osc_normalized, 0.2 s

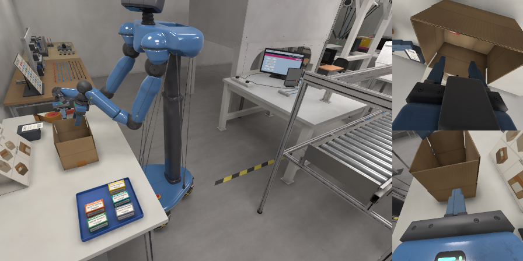R 564 -205 164, -1 88 -47, 100 1 0, 0. L 498 -6 233, 35 -18 -92, 0 98 -20, 58. Base. Camera 474 1246 870, -46 -71 -53, -86 51 6

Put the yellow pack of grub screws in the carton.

[0.000, 0.000, 0.000, 0.000, 0.000, 0.000, 1.00, -0.082, 0.315, 0.025, -0.101, -0.039, 0.298, -0.23, 0.000, 0.000, 0.000]
